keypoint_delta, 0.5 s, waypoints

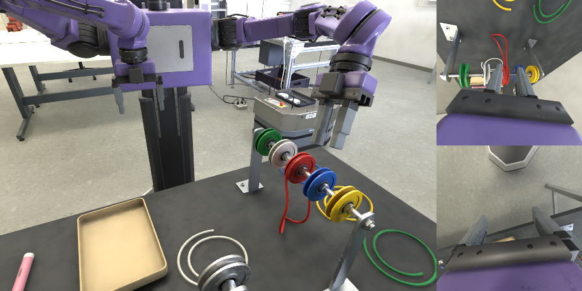R -207 277 650, 0 100 0, 97 0 25, 94. L 207 239 410, -25 86 -44, 52 -27 -81, 30. Camera 1242, 0 52 85, 100 -1 0

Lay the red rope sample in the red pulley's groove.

R500500500 L523436532534483448467518552
